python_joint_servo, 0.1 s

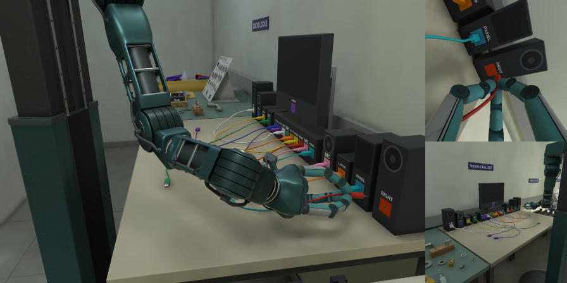R joints 48 23 71 56 -102 -29, 557 -207 928, 94 28 -20, 34 -69 64, 2, tips 0 -9 153, 10 5 154, -6 4 152. Torso joints 698. Base. Camera 385 -758 1210, -12 95 -30, 99 12 -3
arm.servo_j([0.846, 0.399, 1.247, 0.978, -1.775, -0.503])
arm.gripper.move(0.002)
arm.move_thumb(0.000, -0.009, 0.153)
arm.move_index(0.010, 0.005, 0.154)
arm.move_middle(-0.006, 0.004, 0.152)
torso.move(0.698)
base.move(0.000, 0.000, 0.000)

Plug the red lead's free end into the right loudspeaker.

arm.servo_j([0.822, 0.442, 1.124, 0.960, -1.724, -0.560])
arm.gripper.move(0.000)
arm.move_thumb(0.000, -0.004, 0.150)
arm.move_index(0.002, 0.001, 0.150)
arm.move_middle(-0.005, 0.003, 0.151)
